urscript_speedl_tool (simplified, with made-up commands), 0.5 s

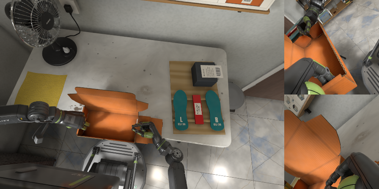R -30 747 105, -99 10 12, 13 5 99, 0, tips 15 42 124, 17 54 126, 6 44 68, -10 41 61, -21 40 55. L -294 777 118, -1 100 0, -99 -1 12, 5, tips 14 -36 123, 23 -56 124, 6 -56 123, -10 -44 55, -22 -42 50. Base. Camera 809, 1 94 35, 100 -1 0

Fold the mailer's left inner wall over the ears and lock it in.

right: speedl(in_tool([0.001, -0.001, 0.000, 0.00, 0.00, -0.01]), a=5)
right: rq_move(255)
right: set_thumb([0.000, 0.000, 0.000])
right: set_index([0.000, 0.000, 0.000])
right: set_middle([0.000, 0.000, 0.000])
right: set_ring([0.000, 0.000, 0.000])
right: set_little([0.000, 0.000, 0.000])
left: speedl(in_tool([-0.001, 0.000, 0.012, 0.00, 0.00, 0.00]), a=5)
left: rq_move(255)
left: set_thumb([0.004, 0.002, 0.002])
left: set_index([0.000, -0.002, 0.001])
left: set_middle([0.000, 0.000, 0.000])
left: set_ring([0.000, 0.000, 0.000])
left: set_little([0.000, 0.000, 0.000])
set_base([0.000, 0.000, 0.000])
